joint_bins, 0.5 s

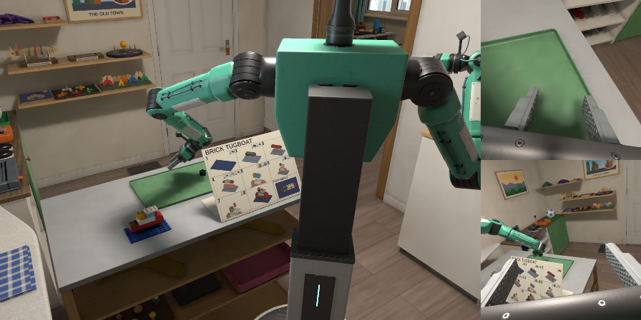R joints 13 32 31 129 -67 84 -26, 429 -289 1396, 34 94 -7, 94 -34 -2, 110. L joints 43 62 -85 76 34 -82 -42, 452 681 887, -15 74 -66, 98 19 0, 56. Torso joints 857. Base. Camera -1009 79 1700, 87 16 -46, 18 -98 -1

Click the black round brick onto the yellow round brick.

128 128 128 128 128 128 128 255 137 89 120 121 116 109 133 129 128 128 128 128
